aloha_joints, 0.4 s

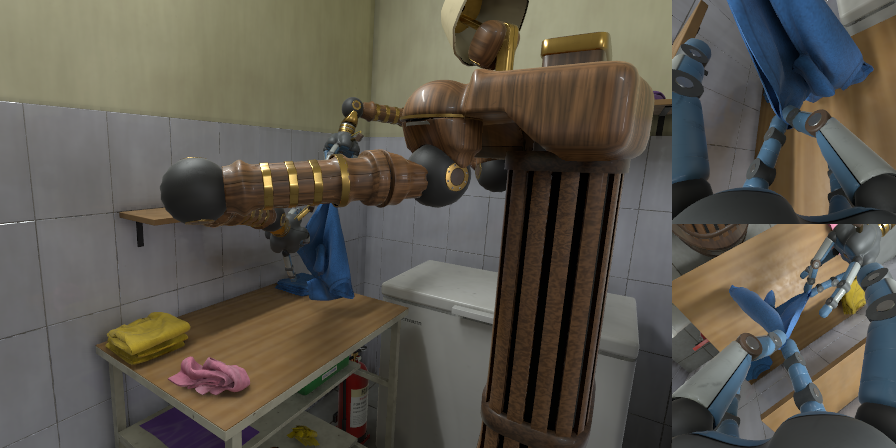R joints 57 109 -78 108 125 -77 35, 621 -151 501, 0 39 -92, 95 29 12, 0, tips 0 -10 181, 116 0 177, 0 7 183, -116 0 177. L joints 60 88 -108 126 68 -14 103, 641 25 296, 37 -81 -46, -89 -44 5, 0, tips 0 10 182, 116 0 177, 1 -7 182, -116 0 177. Torso joints 381. Base. Camera -207 993 592, 57 -80 -17, -81 -58 3
[1.041, 1.534, -1.878, 2.191, 1.194, -0.252, 1.802, 0.00, 0.000, 0.010, 0.182, 0.116, 0.000, 0.177, 0.001, -0.007, 0.182, -0.116, 0.000, 0.177, 0.991, 1.896, -1.355, 1.884, 2.181, -1.340, 0.612, 0.00, 0.000, -0.010, 0.181, 0.116, 0.000, 0.177, 0.000, 0.007, 0.183, -0.116, 0.000, 0.177, 0.381, 0.000, 0.000, 0.000]

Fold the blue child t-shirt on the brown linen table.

[1.017, 1.797, -1.855, 2.221, 1.585, -0.285, 1.661, 0.00, 0.000, -0.004, 0.174, 0.116, 0.000, 0.177, 0.000, 0.012, 0.173, -0.116, 0.000, 0.177, 1.023, 1.884, -1.340, 1.912, 2.177, -1.355, 0.565, 0.00, 0.000, 0.003, 0.174, 0.116, 0.000, 0.176, 0.000, -0.012, 0.173, -0.116, 0.000, 0.176, 0.381, 0.000, 0.000, 0.000]
